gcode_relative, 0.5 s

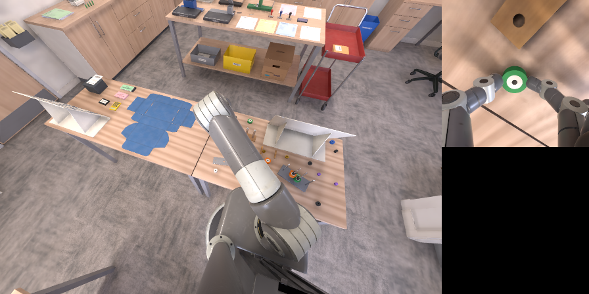R 568 353 823, 0 0 -100, -77 -64 0, 33, tips 0 -30 175, 30 120 161, 0 26 177, -30 116 164. Base. Camera 2 177 1722, 45 15 -88, 31 -95 0

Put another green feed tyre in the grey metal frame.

G91 G1 X-9.3 Y-27.9 Z30.3 A0.0 B0.0 C-3.4 S17.6
M100 (thumb) 0.0 -9.0 4.5
M100 (index) 0.0 -11.6 8.0
M100 (middle) 0.0 14.2 8.2
M100 (ring) 0.0 -7.1 4.4
